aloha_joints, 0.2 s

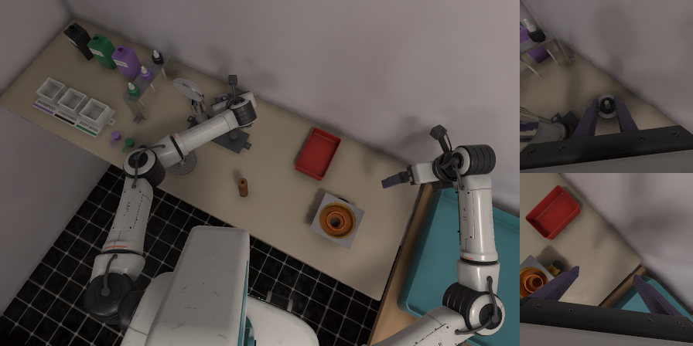R joints 89 46 -68 71 -97 100 -6, 585 -333 137, 15 9 -98, 49 -87 0, 128. L joints 77 22 -80 63 -147 85 86, 712 292 32, 50 49 -71, 70 -71 0, 36. Torso joints 311. Camera 158 -24 992, 33 11 -94, 34 -94 1
[1.350, 0.387, -1.389, 1.091, -2.571, 1.489, 1.498, 0.28, 1.558, 0.800, -1.181, 1.239, -1.687, 1.752, -0.096, 1.00, 0.311]

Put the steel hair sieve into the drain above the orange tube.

[1.354, 0.387, -1.397, 1.090, -2.565, 1.486, 1.502, 0.05, 1.558, 0.800, -1.181, 1.239, -1.687, 1.751, -0.096, 1.00, 0.311]
